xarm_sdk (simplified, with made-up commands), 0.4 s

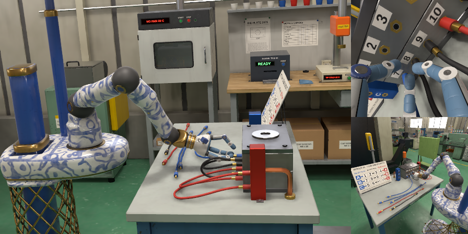R 653 -96 911, 95 -10 -30, -30 2 -95, 18, tips 0 -23 145, 11 7 144, -12 7 145. Base. Camera 523 -1819 1525, -4 97 -26, 100 3 -6
arm.set_servo_cartesian([653.2, -96.4, 910.8, -107.7, -0.6, -96.0])
arm.set_gripper_position(107)
arm.move_thumb(0.0, -23.4, 144.5)
arm.move_index(11.1, 7.4, 144.0)
arm.move_middle(-12.1, 7.4, 144.7)
base.move(0.0, 0.0, 0.0)

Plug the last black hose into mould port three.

arm.set_servo_cartesian([619.2, -78.4, 961.7, -115.7, -16.1, -88.0])
arm.set_gripper_position(290)
arm.move_thumb(0.0, -32.2, 147.0)
arm.move_index(28.0, 16.4, 146.0)
arm.move_middle(-27.7, 16.2, 146.2)
base.move(0.1, 0.0, 0.0)
